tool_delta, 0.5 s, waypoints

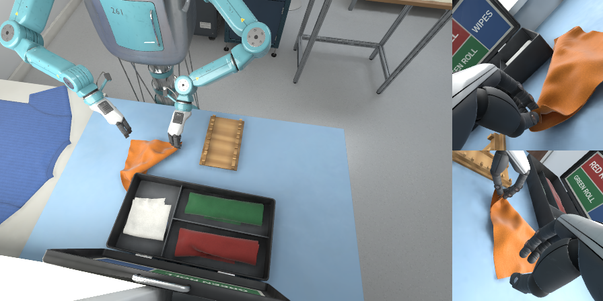R -364 751 480, 5 100 -4, 71 -6 -70, 27, tips 16 27 124, 21 67 125, 4 70 125. L -164 790 446, -4 98 -21, 20 21 96, 0, tips 15 -44 122, 22 -56 125, 4 -55 124. Base. Camera 1683, 3 89 46, 100 -3 0

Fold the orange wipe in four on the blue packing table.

R500521539507499506496t500499500i500501501m500497500 L500500500t502488495i499511496m500503499 B500500500
